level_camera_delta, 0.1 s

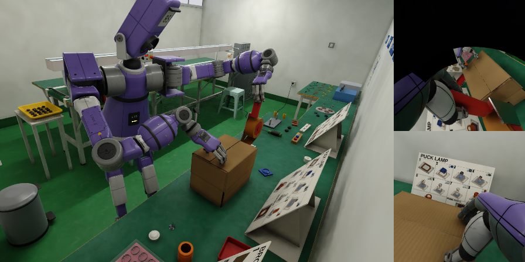R 119 510 777, 32 90 28, 76 -7 -64, 72, tips 17 4 124, 21 91 126, 4 92 125, -11 92 121. L 326 338 1020, 14 96 -24, 62 10 78, 16, tips 13 -27 124, 21 -58 125, 4 -58 125, -12 -49 119. Base. Camera 1522, 4 46 89, 100 -8 0

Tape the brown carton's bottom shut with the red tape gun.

R499507500501500501501t499499500i500500500m500500500r499500500 L500498499500500500485t503468488i499516494m501514493 B500500500
